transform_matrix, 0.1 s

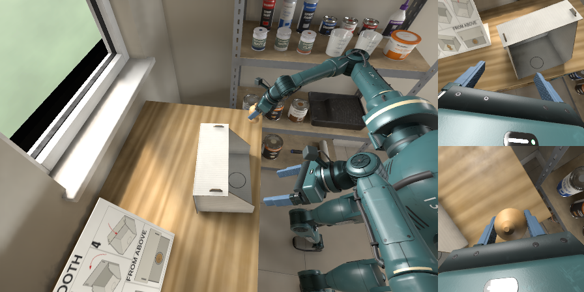R 435 -470 84, 43 -21 -88, -43 -90 0, 54. L 427 -18 256, 71 -16 -69, -45 -85 -27, 105. Base. Camera 570 245 783, 2 -60 -80, -100 -3 0
right matrix: 0.795 -0.428 0.429 0.435 -0.374 -0.904 -0.207 -0.470 0.477 0.004 -0.879 0.084; gripper: 0.054
left matrix: 0.543 -0.453 0.707 0.427 -0.505 -0.849 -0.155 -0.018 0.671 -0.273 -0.690 0.256; gripper: 0.105
base: 0.000 0.000 0.000

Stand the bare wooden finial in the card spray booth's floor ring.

right matrix: 0.795 -0.429 0.430 0.435 -0.375 -0.903 -0.208 -0.470 0.477 0.004 -0.879 0.085; gripper: 0.040
left matrix: 0.543 -0.453 0.707 0.427 -0.505 -0.849 -0.155 -0.018 0.670 -0.273 -0.690 0.256
